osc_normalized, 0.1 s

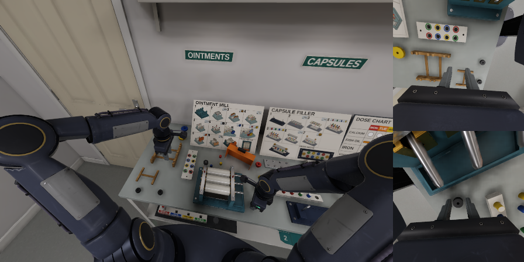R 323 -210 19, 0 0 -100, 94 -34 0, 34. L 412 221 175, 0 0 -100, -100 0 0, 31. Base. Camera 54 15 707, 71 13 -69, 18 -98 0

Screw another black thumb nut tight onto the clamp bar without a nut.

[0.003, 0.002, -0.001, 0.000, 0.000, 0.000, 0.39, 0.000, 0.000, 0.000, 0.000, 0.000, 0.000, 0.44, 0.000, 0.000, 0.000]
